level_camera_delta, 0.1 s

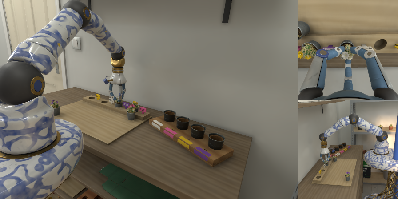R -155 360 1015, 1 100 0, -44 1 90, 17, tips 0 -18 147, 11 6 147, -16 9 147. Base. Camera 435, 2 33 94, 100 -5 0

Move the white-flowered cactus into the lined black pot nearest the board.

R500480499500500500485t500504499i497497498m504497498 B500500500
